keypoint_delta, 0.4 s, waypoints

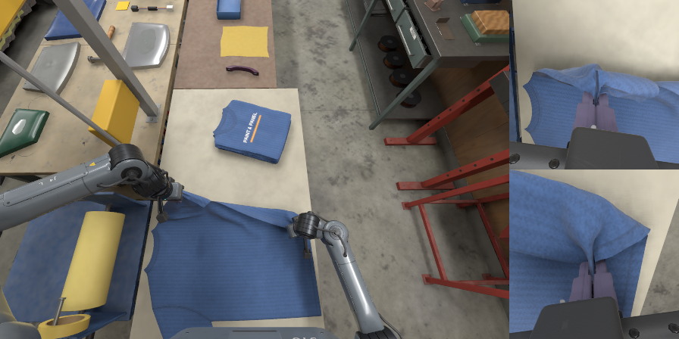R 170 863 62, 0 100 0, 96 0 28, 6. L -282 714 163, 1 100 0, 100 -1 1, 5. Base. Head 0 69. Camera 901, 0 93 36, 100 0 0

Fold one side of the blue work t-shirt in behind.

R511480529498499499507499500 L503502496496500499505500499 B500500500
